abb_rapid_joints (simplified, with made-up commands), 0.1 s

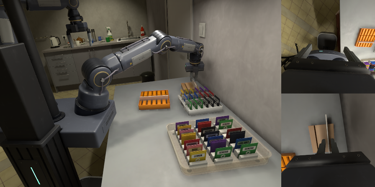R joints 50 61 9 31 -13 67 -50, 518 -673 71, 21 2 -98, 7 -100 0, 18. L joints -42 23 1 84 -15 88 46, 378 -2 381, 0 0 -100, 0 -100 0, 110. Torso joints 565. Base. Camera -605 -508 500, 89 17 -41, 13 -99 -11
T_ROB_R: MoveAbsJ [49.8,60.5,9.1,31.2,-12.8,66.6,-50.4], v10, fine, tool0;
T_ROB_R: g_MoveTo 17.6;
T_ROB_L: MoveAbsJ [-42.0,23.2,1.4,83.5,-15.0,87.5,45.9], v10, fine, tool0;
T_ROB_L: g_MoveTo 110.0;
Set_torso [565.1];
Set_base [0.0,0.0,0.0];

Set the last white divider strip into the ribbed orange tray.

T_ROB_R: MoveAbsJ [50.0,62.2,9.0,30.3,-12.8,65.9,-50.7], v150, fine, tool0;
T_ROB_R: g_MoveTo 14.6;
T_ROB_L: MoveAbsJ [-42.0,23.1,1.4,83.6,-15.0,87.5,45.9], v10, fine, tool0;
